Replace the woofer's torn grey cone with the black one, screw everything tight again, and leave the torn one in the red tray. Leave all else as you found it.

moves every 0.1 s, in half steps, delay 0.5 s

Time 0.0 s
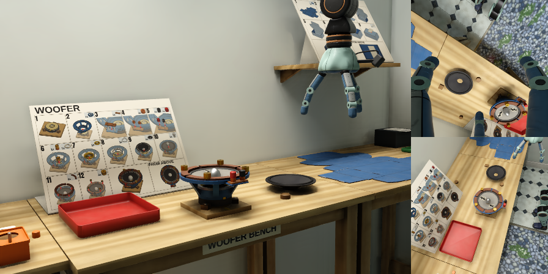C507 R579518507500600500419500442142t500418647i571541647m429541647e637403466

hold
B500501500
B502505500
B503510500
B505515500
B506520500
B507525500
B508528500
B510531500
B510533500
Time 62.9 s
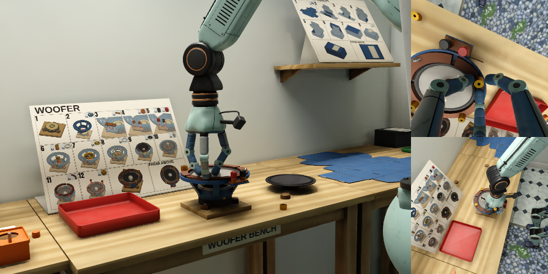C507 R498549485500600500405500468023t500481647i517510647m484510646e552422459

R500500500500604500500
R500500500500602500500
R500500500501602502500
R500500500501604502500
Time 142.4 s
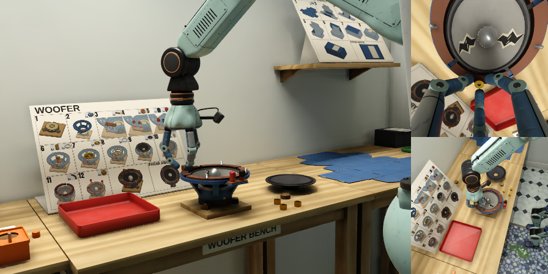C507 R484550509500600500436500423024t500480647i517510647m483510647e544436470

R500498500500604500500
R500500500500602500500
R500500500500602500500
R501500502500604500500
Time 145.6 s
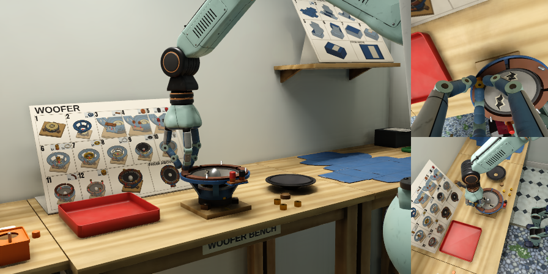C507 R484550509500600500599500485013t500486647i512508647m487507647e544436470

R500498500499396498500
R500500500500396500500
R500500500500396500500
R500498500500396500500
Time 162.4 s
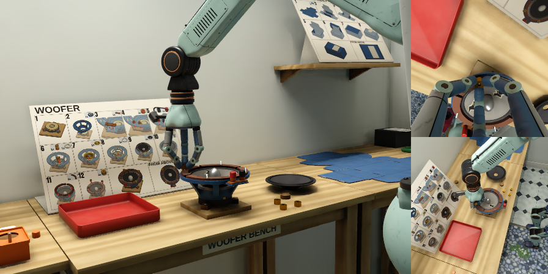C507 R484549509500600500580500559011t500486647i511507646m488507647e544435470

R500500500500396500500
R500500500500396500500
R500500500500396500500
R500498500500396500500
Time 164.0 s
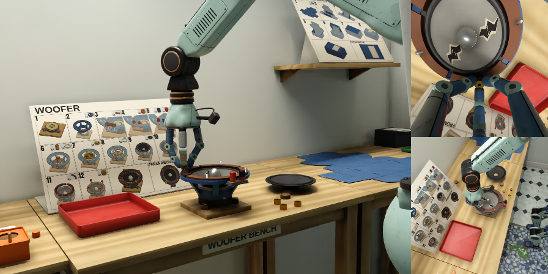C507 R484549509500600500420500441011t500486647i511507647m488507647e544436470

R500498500500396500500
R500500500500396500500
R500500500500404500500
R500498500500440500500
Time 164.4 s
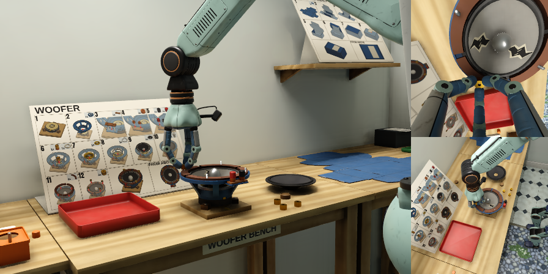C507 R484549509500600500486500401011t500486647i511507647m488507647e544436470

R500498500500480500500
hold
R500500500
Rt500507497i492494495m509496495
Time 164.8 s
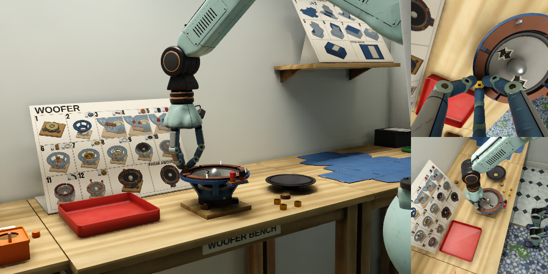C507 R484549509500600500559500419011t500486647i511507647m488507647e544436470

Rt500502499i497498499m503499499
Rt500499500i501501500m499501500
Rt500497500i503502500m497501500
Rt500495500i505502500m496502500
Ri504502500
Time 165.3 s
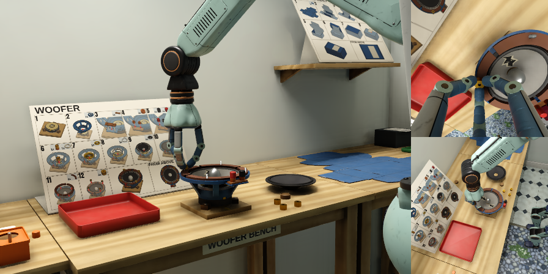C507 R484549509500600500572500431012t500486647i511507647m488507647e544436470

Rm498502500
hold
R500500500500508500500
R500500500500546500500
R500500500500586500500
R500500500500602500500
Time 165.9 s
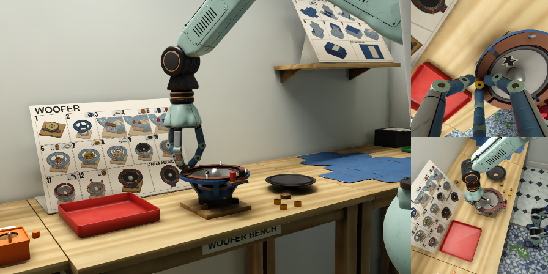C507 R484549509500600500572500431021t500481647i515509647m484509647e544436470

R500500500500608500500
R500500500500608500500
R500500500500608500500
R500500500500606500500
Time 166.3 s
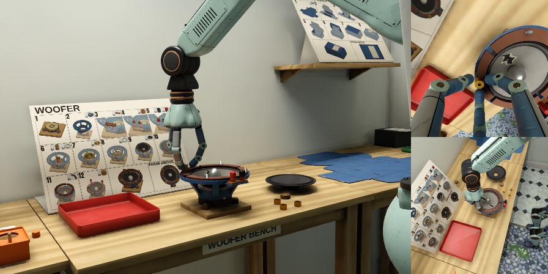C507 R484549509500600500561500421023t500480647i517510647m483510647e544436470

R500500500501608502500
R500500500501608502500
R500500500498608501500
R500500500498608501500
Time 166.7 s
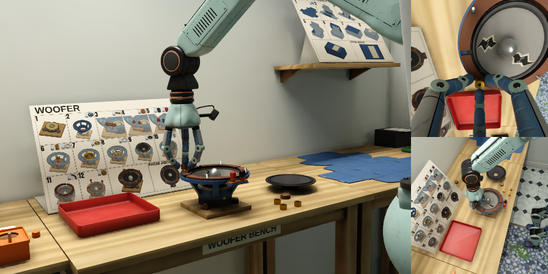C507 R484549509500600500485500401023t500480647i517510647m483510647e544436470

R500500500500608500500
R500500500500606500500
R500500500500608500500
R500500500500608500500
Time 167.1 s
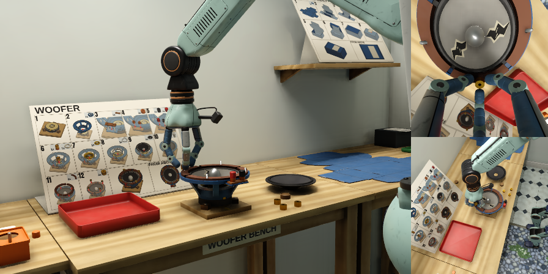C507 R484549509500600501418500443023t500480647i517510647m483510647e544435470

R500500500500606500500
R500500500501608502500
R500500500501606502500
R500500500498608501500
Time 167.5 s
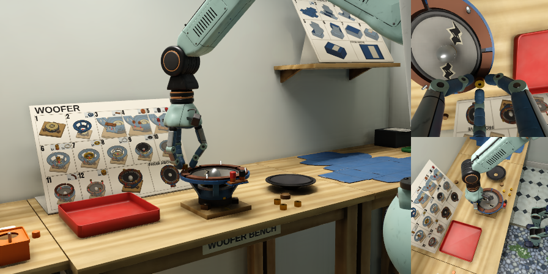C507 R484549509500600500402500521023t500480647i517510647m483510647e544435470

R500500500498608501500
R500500500500606500500
R500500500501608502500
R500500500501610502500
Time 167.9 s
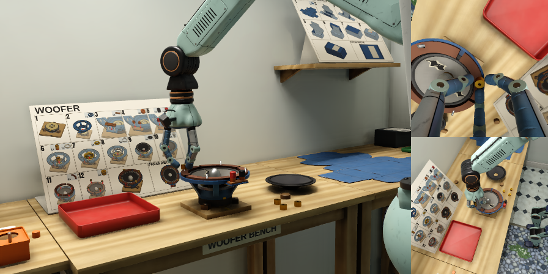C507 R484549509500600500449500586023t500480647i517510647m483510647e544436470

R500500500500608500500
R500500500500606500500
R500500500500606500500
R500500500500608500500
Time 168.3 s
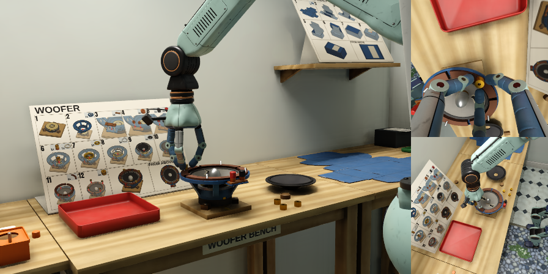C507 R484549509500600500527500596023t500480647i517510647m483510647e544436470

R500500500500602500500
R500500500500562500500
hold
hold
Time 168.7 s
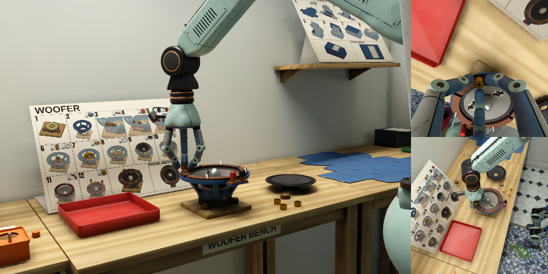C507 R484549509500600500589500545023t500480647i517510647m483510647e544436470

hold
R500500500500500500500t500506500i495497500m505497500
hold
Rt500506500m505497500
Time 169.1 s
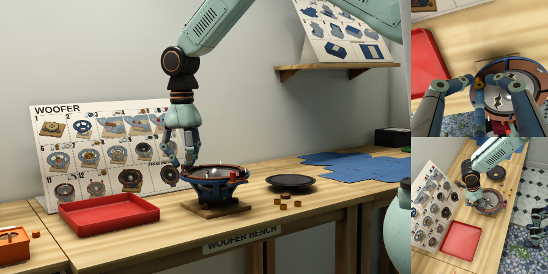C507 R484549509500600500598500479023t500480647i517510647m483510647e544436470

Rt500504499i495497499m506497499
Rt500503499i498499499m502498499
Rt500506497i494496497m506496496
Rt500509496i490494495m510494494
Rt500510495i488493493m513493493
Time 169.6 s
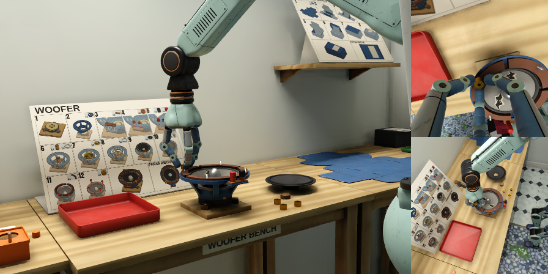C507 R484549509500600500597500478016t500484647i514508647m486508647e544436470

R500500500500476500500m512493493
R500500500500432500500
R502498499500402500500
R502498499500394500500i490494494
R500500500500392500500
R500500500500392500500
R500500500500394500500
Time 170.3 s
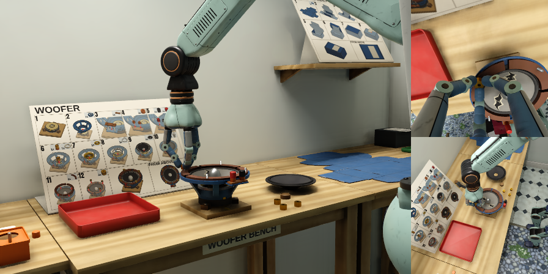C507 R484549509500600500599500485011t500486647i511506646m488507647e544436470

R500500500500390500500
R500500500500392500500
R502500499500392500500
R503498501502392499500
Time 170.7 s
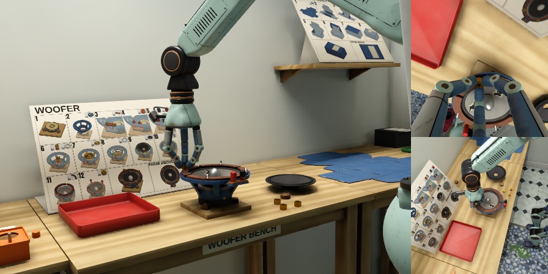C507 R484549509500600500581500559011t500486647i511506646m488507647e544435470

R501498502502394499500
R500500500499392498500
R500500500499390498500
R500500500500392500500
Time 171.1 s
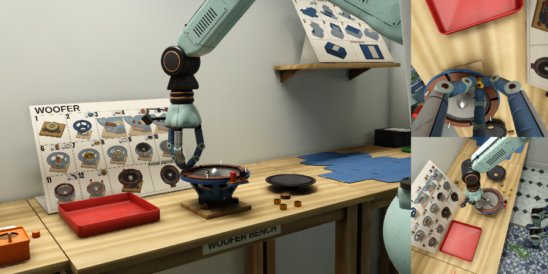C507 R484549509500600500513500599011t500486647i511506646m488507647e544435470

R500500500500392500500
R500498500500392500500
R500498500502394499500i489495494
R500498500502390499500
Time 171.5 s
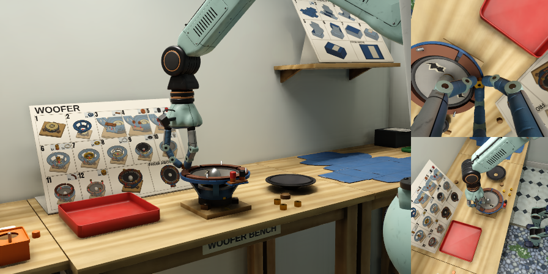C507 R484549509500600500436500577011t500487647i511506646m488507647e544435470

R500500500500390500500
R498500501500392500500
R500500500500392500500
R500500500501392497500
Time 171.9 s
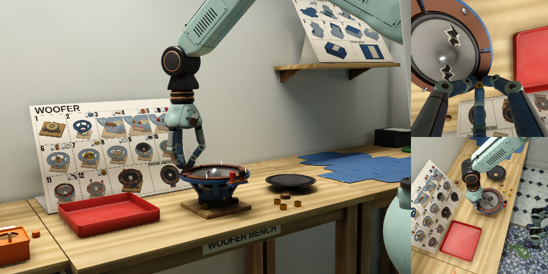C507 R484549509500600500400500506011t500486647i511506646m488507647e544435470

R500500500502394499500
R499500498500390500500
R500498500500394500500
R500500500500392500500
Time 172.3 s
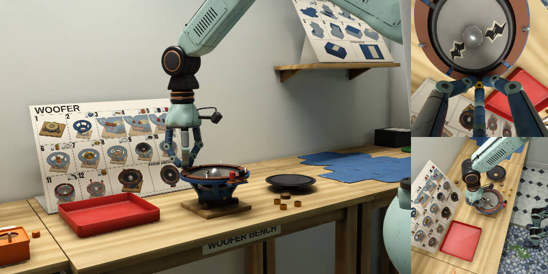C507 R484549509500600500428500431011t500487647i511507646m488507647e544435470

R500500500500392500500
R500500500500416500500
R500500500500460500500
hold
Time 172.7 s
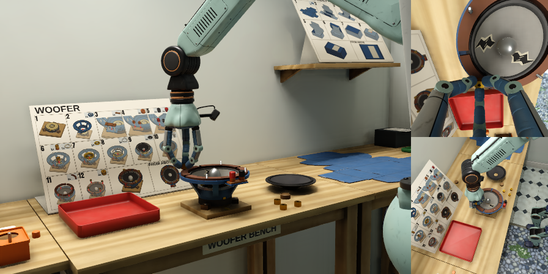C507 R484549509500600500502500400011t500487647i511507646m488507647e544435470

hold
R500488500
R504472500500504500500
R523460500500520500500
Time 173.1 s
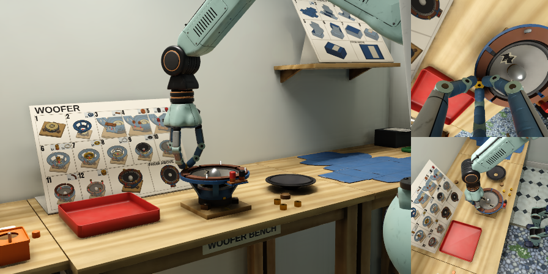C507 R484549509500600500569500428011t500487647i511507646m488507647e544435470

R548456501500538500500
R580470499500554500500
R606486500500562500500
R616496501499566498500
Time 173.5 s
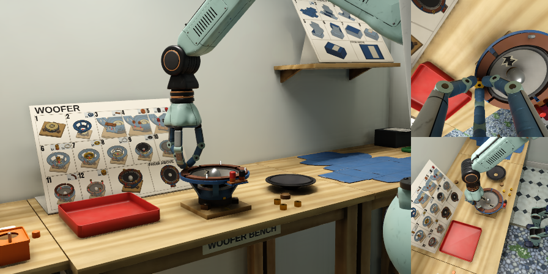C507 R484548509500600500572500431011t500487647i511507646m488507647e545435470

R617500502499566498500
R617500502499566498500
R616500501499566498500
R616500501499566498500
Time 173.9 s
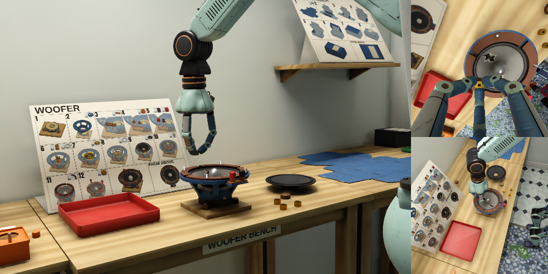C507 R494540509499600500552500414011t500487647i511507646m488507647e553426467

R617502502499566498500
R617504502501568497500
R612512501501566497500
R599538499499566498500
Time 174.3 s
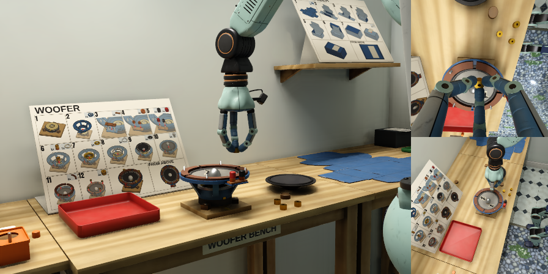C507 R520539510499600500503500400011t500487647i511507646m488507647e566416465

R581568501499566498500
R552594503499568498500
R523606502502564499500
R507600500502544499500
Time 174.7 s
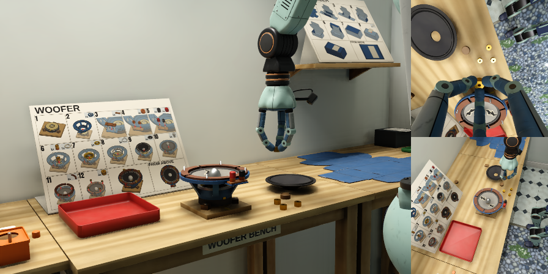C507 R546540510499600500454500411011t500487647i511507646m488507647e578410463

R500582500502522499500
R500556500502510499500
R500532500
R500514500
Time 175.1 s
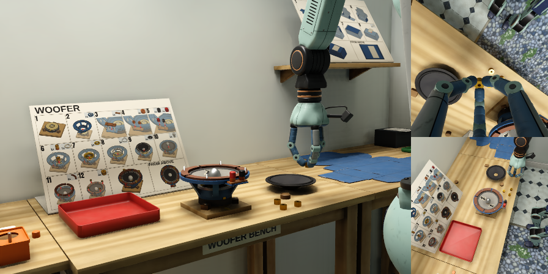C507 R563553510499600499416499445011t500487647i511507646m488507647e580414472

hold
hold
hold
Rt500505498i494498498m506496497
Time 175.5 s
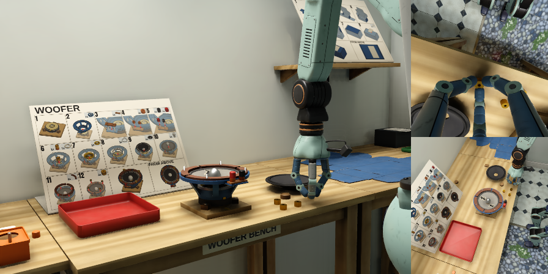C507 R564572510500600500406500466011t500487647i511507646m488507647e575426485

Rt500499500i499500500m501500500
Rt500498500i502501500m498501500
Rt500496500i504502500m497502500
Rt500493499i507503499m494503499
Ri506503500
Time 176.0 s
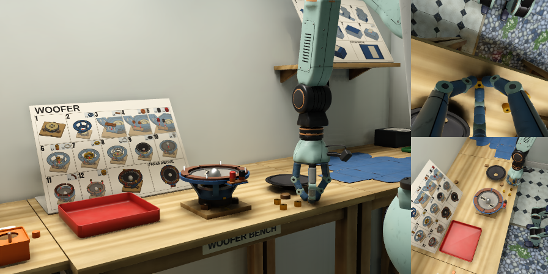C507 R564574510500600500406500466011t500487647i511507646m488507647e574427486

Rt500496500i504502500m497502500
hold
R500490500
R500472500
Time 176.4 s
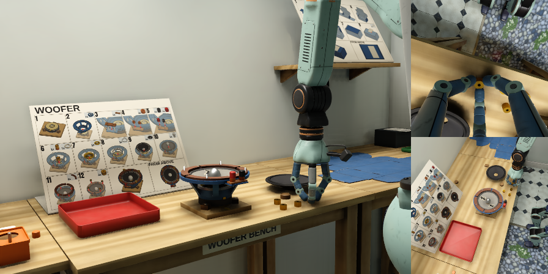C507 R564574510500600500406500466016t500484647i513508647m486508647e574427486

R499450498
R499426498
R500412500
R502404499
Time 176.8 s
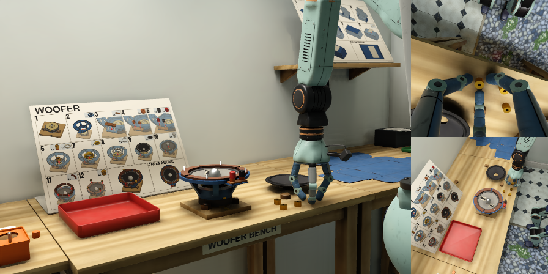C507 R564574510500600500406500466027t500478647i518511646m481511647e574427486

R502410499
R500424500
R500450500
R499480503
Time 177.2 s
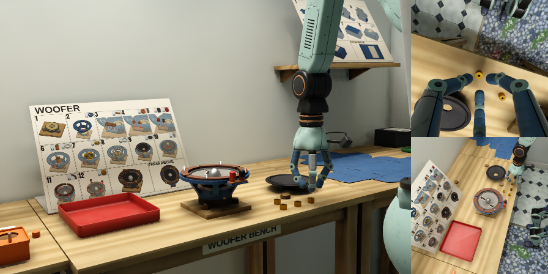C507 R564563510500600501406500466027t500478647i519511647m481511647e577419478

R499496503
hold
hold
Rt500497501i503501501m497501501
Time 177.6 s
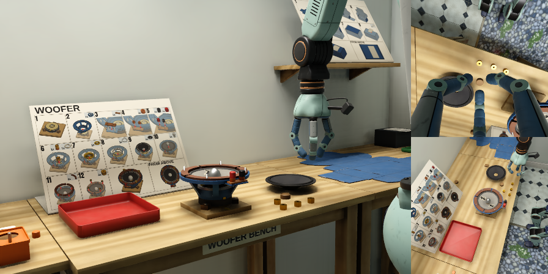C507 R564543510500600501406500466027t500478647i519511647m481511647e584408464

Rt500483505i515509505m485508505
Rt500461505i534519505m466519505
Rt500451500i545526500m455526500
Rt500457495i539523495m461523495
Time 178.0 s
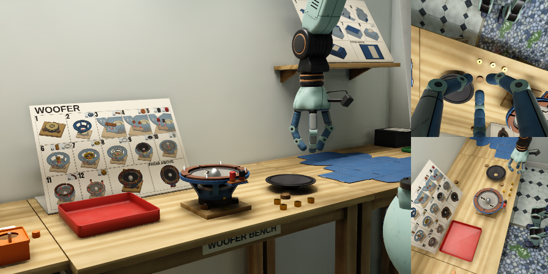C507 R564541510500600500406500466027t500478647i519511647m481511647e585407462

Ri524514494
hold
hold
hold
hold
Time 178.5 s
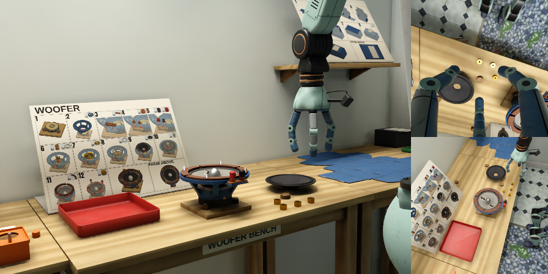C507 R564541510500600500406500466094t500443652i547527652m453527653e585407462

R483500496500540500500t500513500i490494500m510494500
R467500492500582500500t500513500
R460500489501596502500t500511500i490495500m509495500
R460500489499596503500t500506499i491495499m508495499
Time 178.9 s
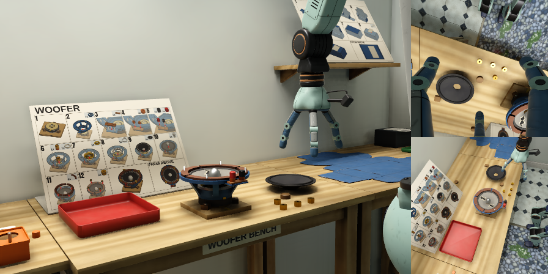C507 R564541510500600500406500466142t500419647i571541647m429541647e585407462

R461500491499598503500t500505500i491495500m509495500
R461500491500598500500t500505500i491494500m509495500
R460500489500598500500t500506500i490494500m510494500
R462500488499598503500t500507500i490494500m509495500
